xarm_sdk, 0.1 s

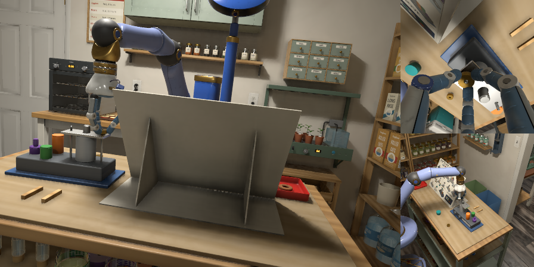R 595 71 156, 0 -1 -100, 64 -77 1, 20, tips 0 -19 146, 15 7 146, -16 11 147. Base. Camera 1144 657 313, -87 -45 -18, -47 88 11
arm.set_servo_cartesian([595.1, 71.4, 155.7, 179.5, 0.3, 39.8])
arm.set_gripper_position(121)
arm.move_thumb(0.0, -18.5, 146.3)
arm.move_index(15.0, 6.6, 146.0)
arm.move_middle(-16.0, 10.9, 146.7)
base.move(0.0, 0.0, 0.0)

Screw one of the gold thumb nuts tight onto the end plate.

arm.set_servo_cartesian([595.0, 69.1, 155.3, 179.5, 0.1, 9.8])
arm.set_gripper_position(31)
arm.move_thumb(0.0, -10.2, 142.7)
arm.move_index(4.3, 4.9, 141.9)
arm.move_middle(-7.3, 0.3, 140.9)
